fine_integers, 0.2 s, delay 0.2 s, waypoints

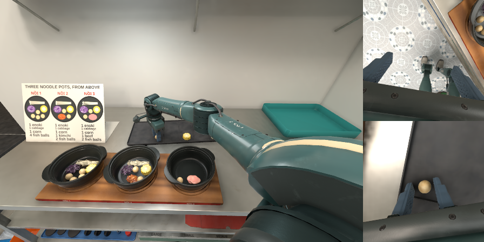R 633 -307 22, 3 0 -100, 100 -8 3, 37. L 508 259 242, 0 0 -100, 0 -100 0, 110. Base. Head -38 35. Camera 99 -54 525, 65 -51 -57, -62 -79 0
63293,-30734,2226,22884,21184,302,3681,50774,25934,24195,31415,-1,-1,11000,0,0,0,-6649,6094

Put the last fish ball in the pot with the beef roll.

63309,-30759,2348,22887,21179,307,1534,50774,25932,24197,31416,0,-1,11000,41,8,3,-6645,6095
